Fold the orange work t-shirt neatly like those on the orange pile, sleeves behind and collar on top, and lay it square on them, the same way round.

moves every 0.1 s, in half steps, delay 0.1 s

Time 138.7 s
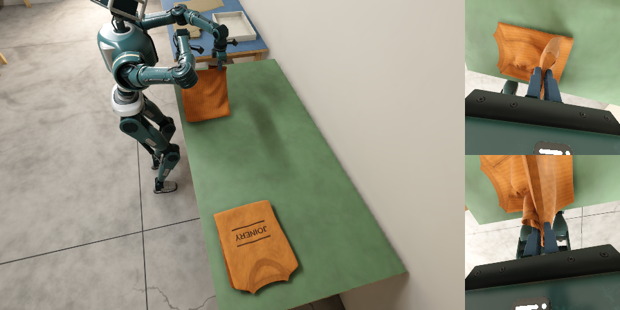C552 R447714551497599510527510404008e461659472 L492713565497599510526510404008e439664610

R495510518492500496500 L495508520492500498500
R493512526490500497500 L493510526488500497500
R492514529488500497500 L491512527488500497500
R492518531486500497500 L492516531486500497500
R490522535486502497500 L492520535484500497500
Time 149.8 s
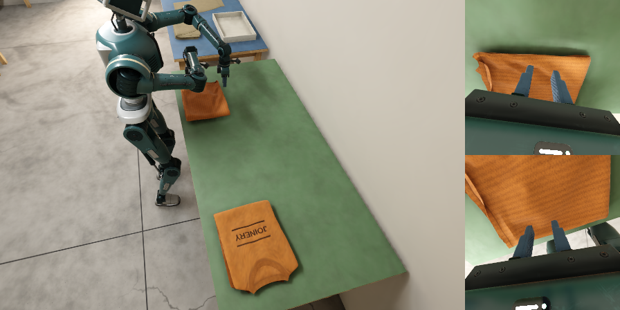C552 R452756575501600493513493401032e466693506 L499754584501600493513493401033e445675634

B503490494
B503489495
B503489494
B502489494
B502490494
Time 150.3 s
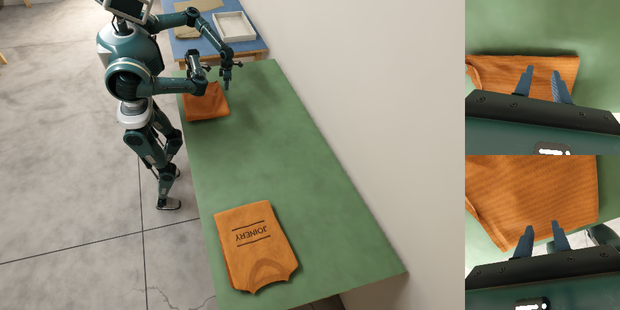C552 R456756568501600493511493401032e468693499 L502754576501600493511493401033e450675627

B502490495
B503491495
B503491495
B502491495
B502491495
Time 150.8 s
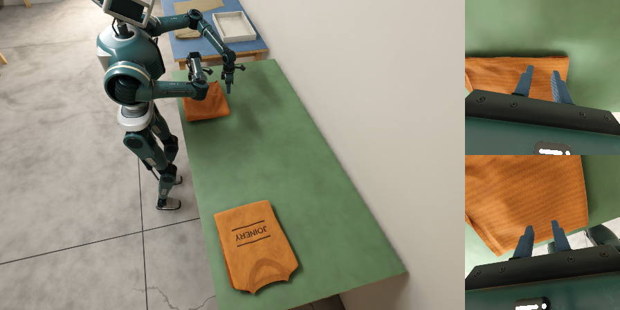C552 R459756561501600493509493401032e470693492 L505754568501600493509493401033e454675620

B502492495
B502493496
B501494497
B501494497
B501495497
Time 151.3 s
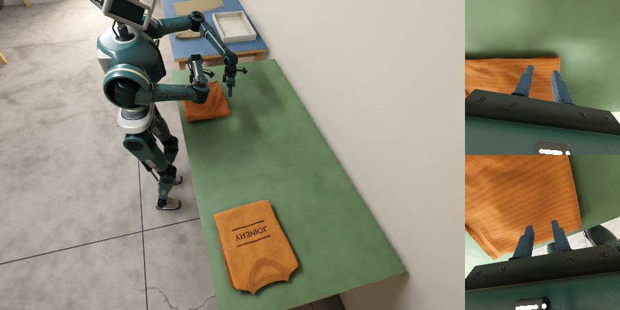C552 R461756556500600493507493401032e471693487 L507754562501600493508493401033e457675615

B501496498
B501497498
B501497499
hold
B500499499
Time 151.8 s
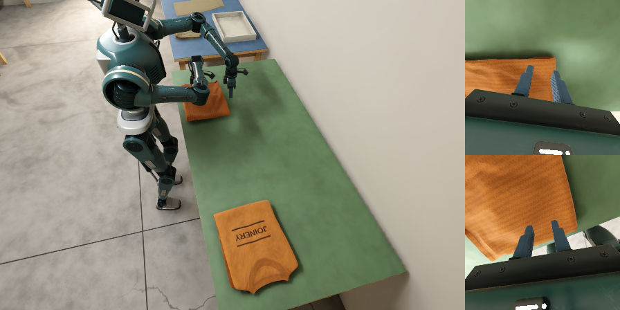C552 R462756553500600493507493400032e471693484 L509754559501600493507493400033e459675612

hold
hold
hold
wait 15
R498504494502498500503 L496504496502498500503
R493510486504496502505 L493510490504496500505
